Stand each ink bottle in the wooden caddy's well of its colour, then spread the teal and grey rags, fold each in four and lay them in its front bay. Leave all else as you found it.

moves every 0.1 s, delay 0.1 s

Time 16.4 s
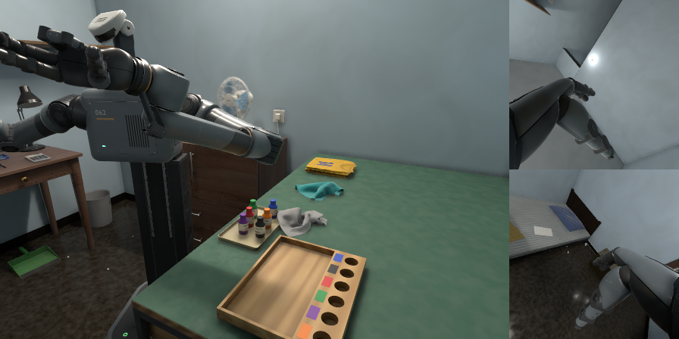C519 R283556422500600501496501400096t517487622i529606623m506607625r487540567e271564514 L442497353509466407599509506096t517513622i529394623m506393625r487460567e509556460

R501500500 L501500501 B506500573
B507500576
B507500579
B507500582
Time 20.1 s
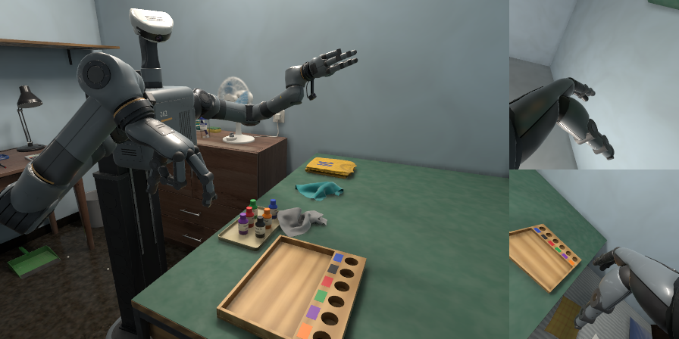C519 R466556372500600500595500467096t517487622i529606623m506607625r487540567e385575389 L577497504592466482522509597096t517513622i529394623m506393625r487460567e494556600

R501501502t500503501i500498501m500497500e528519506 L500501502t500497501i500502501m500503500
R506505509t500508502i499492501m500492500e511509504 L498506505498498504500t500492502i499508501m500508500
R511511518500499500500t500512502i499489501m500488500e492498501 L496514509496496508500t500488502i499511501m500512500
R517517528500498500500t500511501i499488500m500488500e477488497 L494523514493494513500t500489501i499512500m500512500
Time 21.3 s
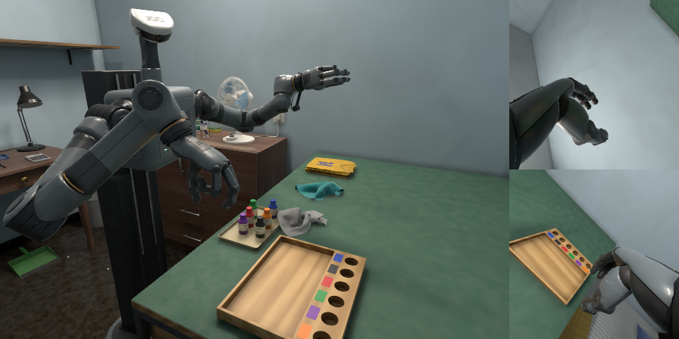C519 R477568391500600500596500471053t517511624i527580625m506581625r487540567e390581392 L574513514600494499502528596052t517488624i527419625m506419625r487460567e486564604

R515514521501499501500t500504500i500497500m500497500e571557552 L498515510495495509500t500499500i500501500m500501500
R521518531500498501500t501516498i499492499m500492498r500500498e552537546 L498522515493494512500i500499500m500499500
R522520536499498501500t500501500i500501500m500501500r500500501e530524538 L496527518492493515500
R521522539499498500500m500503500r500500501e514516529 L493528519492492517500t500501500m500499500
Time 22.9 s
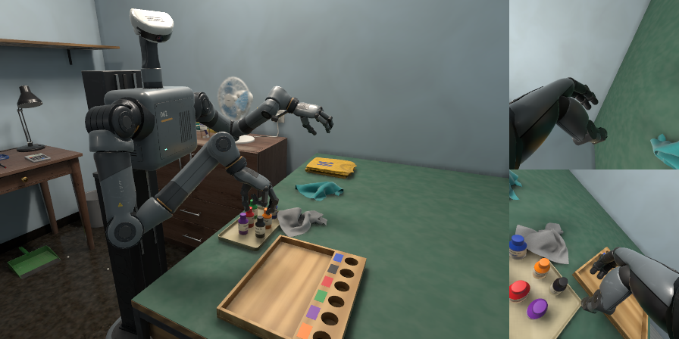C519 R502606459500600500598500482050t517514624i527580625m506580624r487540567e411608431 L565566547552584518426533559050t517487623i527420625m506420624r487460566e468578608

R501511521 L497533521491491518500
L496533520491491518500
R500501501 L497533521491491518500
L497533521491491518500
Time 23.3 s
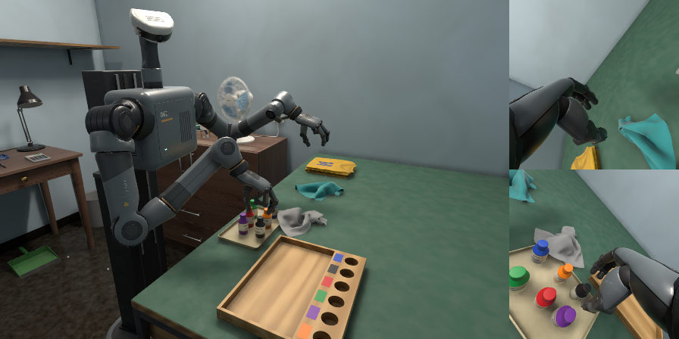C519 R502610467500600500599500484050t517514624i527580625m506580624r487540567e412608432 L563581556524596510412517545050t517487623i527420625m506420624r487460566e465581608

L497530520492492517500
R500500500 L498523516494494513500
L499515510496496508500
R500500500 L499506504
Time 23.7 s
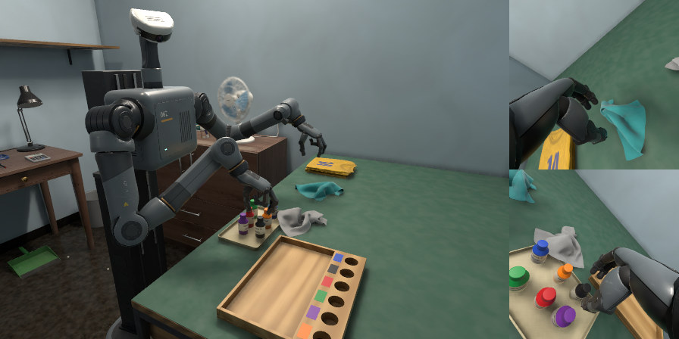C519 R502610467500600500599500484050t517514624i527580625m506580624r487540567e412608432 L561593564502600501406501534050t517487623i527420625m506420624r487460566e464582607

hold
hold
hold
R501505500t500503500i500498500m500498500
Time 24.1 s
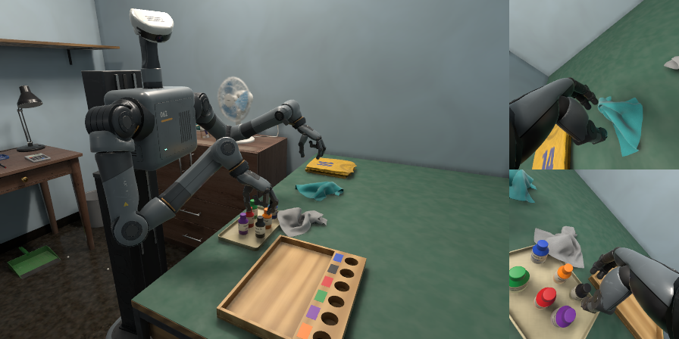C519 R502610467500600500599500484050t517514624i527580625m506580624r487540567e412608432 L561594564500600500406500533050t517487623i527420625m506420624r487460566e464582607

R503510501t500509500i499492500m500493500 L500500500
R504514501t500513500i499488500m500488500
R503515500t500511500i499488500m500488500
R501514499t500510500i499488500m500488500
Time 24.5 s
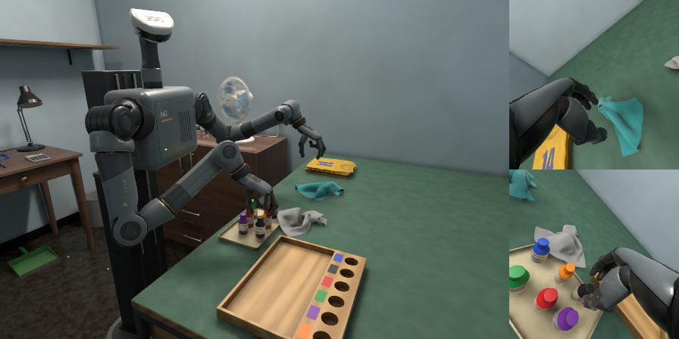C519 R504615467499600500599501484031t517523624i526571625m506571624r487540567e410608432 L561594564500600500406500533050t517487623i527420625m506420624r487460566e464582607

R500511500t500508500i499494500m500495500
R500506500t500503500i500495500m500495500
Rm500497500
Rt500502499i500497499m500498499r500500499
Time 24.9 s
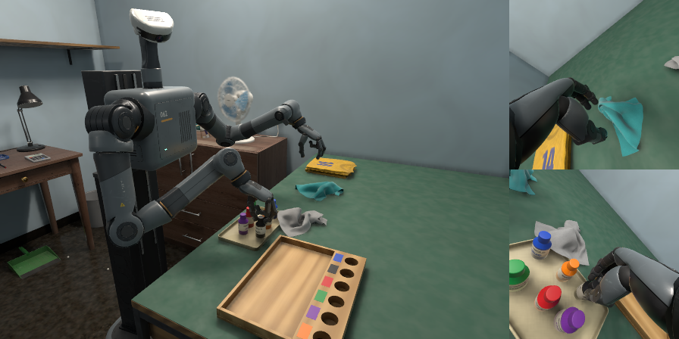C519 R504618467500600500599500484016t517530624i525562625m506563625r487540567e409608432 L561594564500600500406500533050t517487623i527420625m506420624r487460566e464582607

Rt500507498i500496499m500498499r500500497
hold
Ri500497499m500496499r500500497
Rr500500497
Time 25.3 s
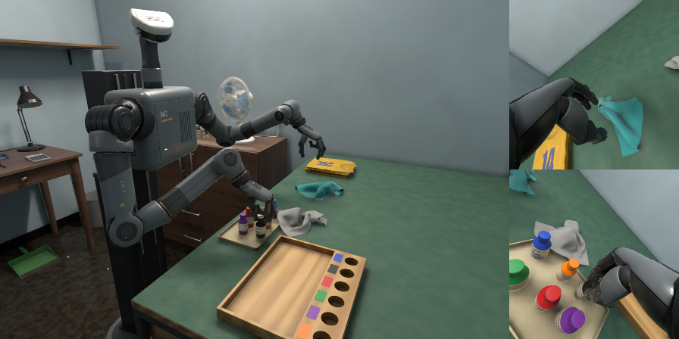C519 R504619467500600500599500484013t517531623i525560624m506563624r487540564e408608432 L561594564500600500406500533050t517487623i527420625m506420624r487460566e464582607

Rt501506499i500497499r500500497
Rr500500497
hold
R500498500r500500497
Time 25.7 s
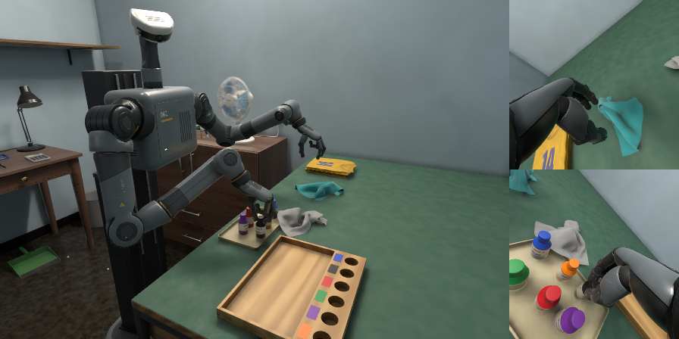C519 R504619467500600500599500484013t517531623i525559624m506562625r487540561e408608432 L561594564500600500406500533050t517487623i527420625m506420624r487460566e464582607

R500492500
R500483500
R502474498t500506498r500501499
R505469494
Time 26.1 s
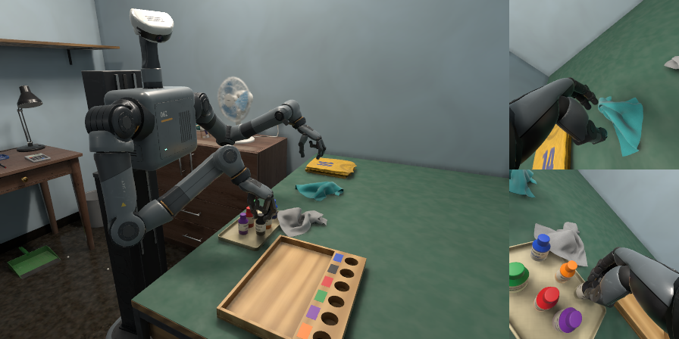C519 R504614467500600500599500484013t517531624i525559624m506562625r487540558e412608433 L561594564500600500406500533050t517487623i527420625m506420624r487460566e464582607

R515476485
R525487475500501500500r500502499
R532496467
R535499463500502500500t501507498m500495498e518491486 L500500499
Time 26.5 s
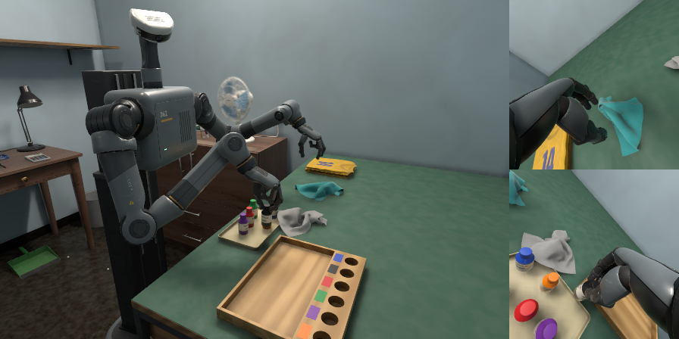C519 R512605459500600500599500483013t517531623i525559624m506562625r487542557e421606431 L561594564500600500406500533050t517487623i527420625m506420624r487460566e464582607

R536500461
R536501461500501499500i500497499
R537501461500501499500t500508498i500496499
R537500461500502499500t500509498m500494498
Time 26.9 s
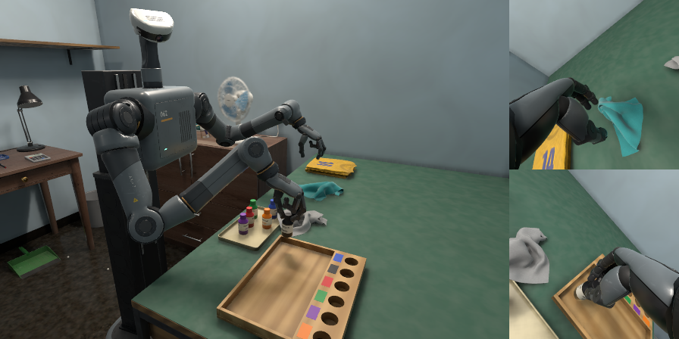C519 R527606442499600500598501481013t517531623i525559624m506562624r486543557e430601425 L561594564500600500406500533050t517487623i527420625m506420624r487460566e464582607

R537500462 L500500501
R537501462
R536502463500501499500
R534502465
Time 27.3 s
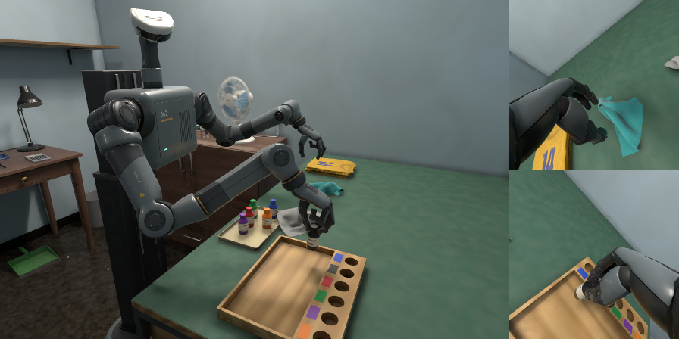C519 R544606426499600500598501480012t517532623i525559624m506562625r486543557e441594421 L561594564500600500406500533050t517487623i527420625m506420624r487460566e464582607

R530504471499501499500 L500500499
R526506479499501499500
R520506487
R514505493 L499500501
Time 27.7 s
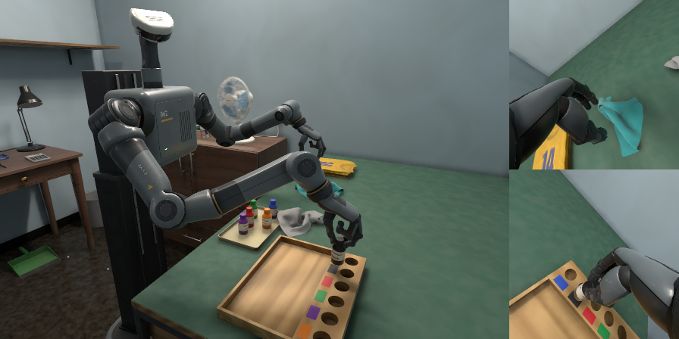C519 R556608415499600500598501479012t517532623i525559624m506562625r486543557e449587419 L561594564500600500406500533050t517487623i527420625m506420624r487460566e464582607

R507503497
Rt501507498i500497499m500495498
Rt501506498i500498499m500496498 L500499500
R499500500500500499500
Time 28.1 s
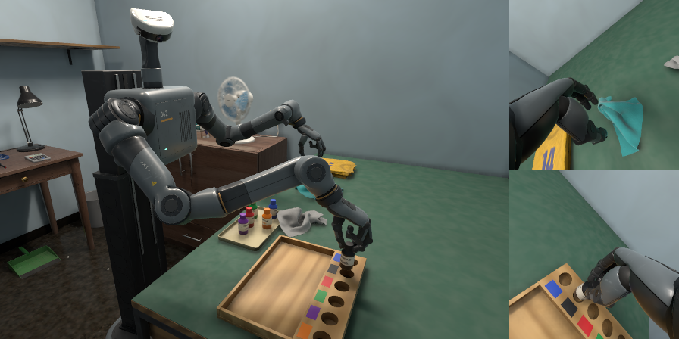C519 R559609413499600500598501479012t517531623i525559624m506562625r486543557e450586420 L561594564500600500406500533050t517487623i527420625m506420624r487460566e464582607

R499500499
Rt500506499 L500500499
hold
R500500500499500500500
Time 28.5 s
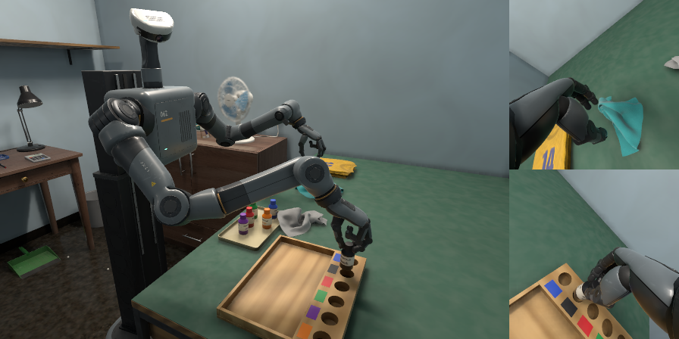C519 R559610413500600500598500479013t517531623i525559624m506562624r486543557e449586420 L561594564500600500406500533050t517487623i527420625m506420624r487460566e464582607

R500501500
R500502499498500498500
R499504499497500498500
R499506499497500498500
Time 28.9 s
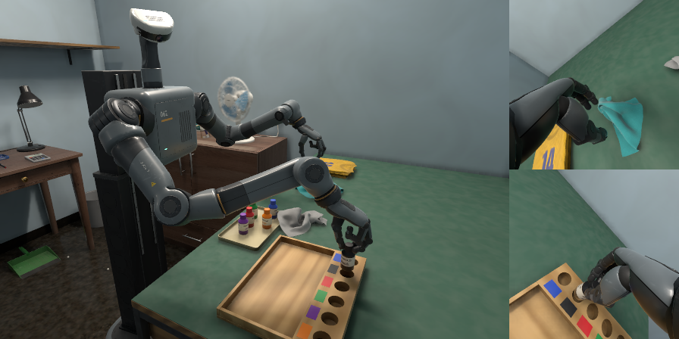C519 R559610413502600498598498479013t517531624i525559624m506562624r486543557e448587419 L561594564500600500406500533050t517487623i527420625m506420624r487460566e464582607

R499508499
R499512500
R500513500
R500510500
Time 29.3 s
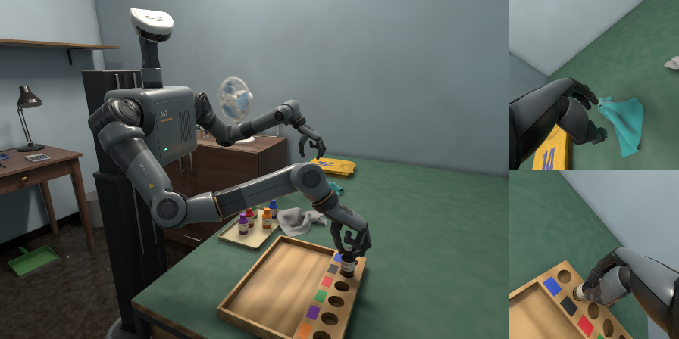C519 R558615413503600496598496479010t517533623i525558624m506561624r486543557e447589420 L561594564500600500406500533050t517487623i527420625m506420624r487460566e464582607

R499508500t500503499m500497500r500500501
R499508501 L500500501
R500508500500500501500r500499501
Ri500499500m500495498r500499501
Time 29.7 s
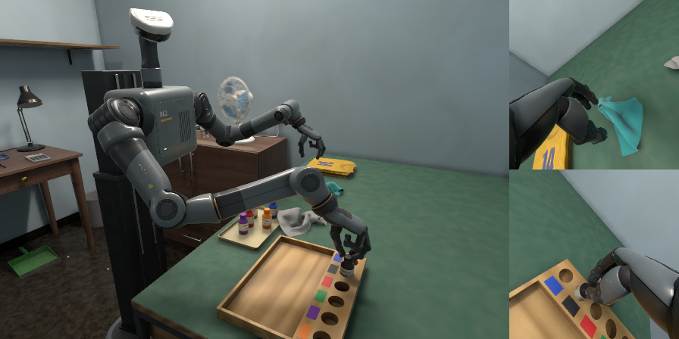C519 R559617413503600496598496479008t517534623i524557623m506560624r486543557e446589420 L561594564500600500406500533050t517487623i527420625m506420624r487460566e463582607

L500500499
Rt500500501m500499500r500500501
R499499499t499500500r500500501
hold
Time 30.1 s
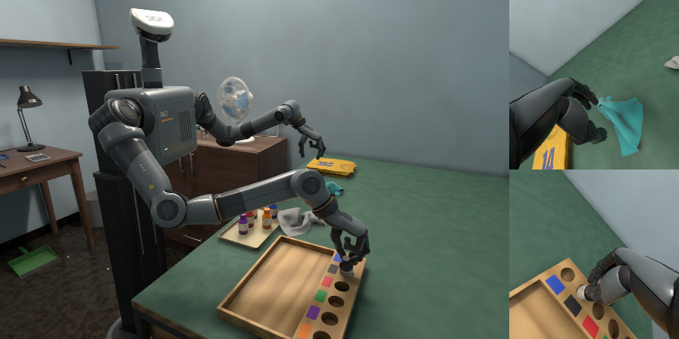C519 R559617413503600495598496479005t518536623i524557623m506559624r487542559e446589420 L561594564500600500406500533050t517487623i527420625m506420624r487460566e464582607

Ri500500501r500500501
R499501499t499495500i500505501m500504500r500499503
R499502499t499485502i501515502m500514501r500499505 L500499500
Rt499479501i502520500m500517500r500499506
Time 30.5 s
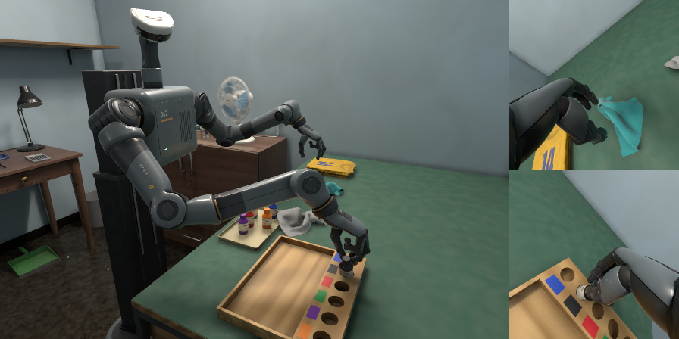C519 R559617413503600495598496479010t517534622i525559624m506561624r487541561e446589420 L561594564500600500406500533050t517487623i527420625m506420624r487460566e464582607

R500500500t500483501i502518500m500516500r500499505
R500496501t500490500
R500491502
R499483502i500501500 L499500501
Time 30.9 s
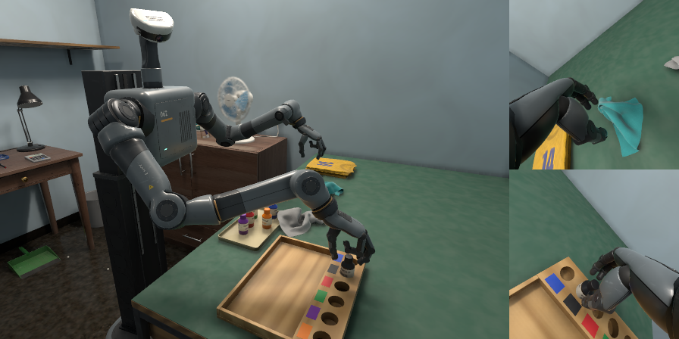C519 R558617413503600495598496479048t517514624i527580625m506579625r487540567e446589420 L561594564500600500406500533050t517487623i527420625m506420624r487460566e464582607

R496477504
R485482513500501500500
R473492523500503500500
R465498529501503501500
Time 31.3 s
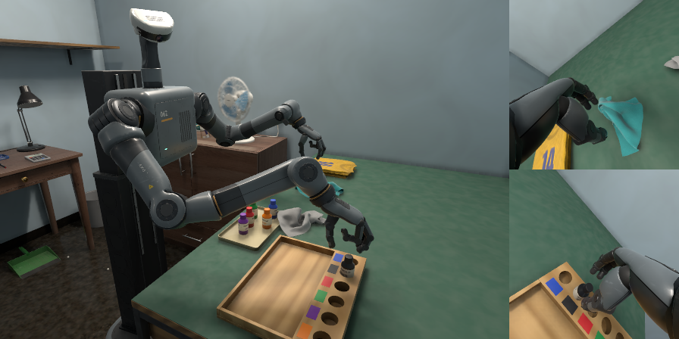C519 R554609417503600495597496478050t517513624i527580625m506580625r487540567e443592421 L561594564500600500406500533050t517487623i527420625m506420624r487460566e463582607

R461500532501503501500e475519507
R461501533501503501500e474518508
R461502533501504501500e475517511
R460502533501504502500
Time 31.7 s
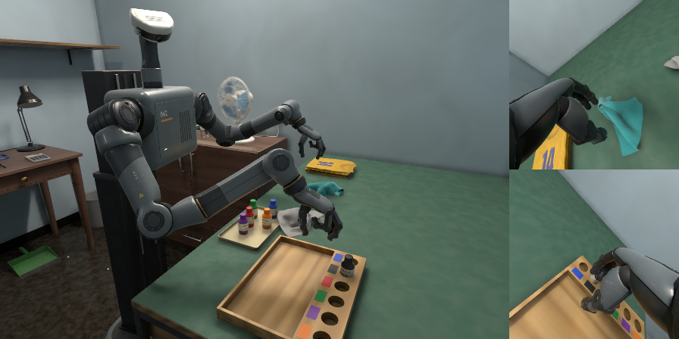C519 R538608430503600496596496473050t517513624i527580625m506580625r487540567e432600425 L561594564500600500406500533050t517487623i527420625m506420624r487460566e463582607

R460502533501503502500 L500500499
R460501533501503501500
R460501533501503501500
R461501533501503501500
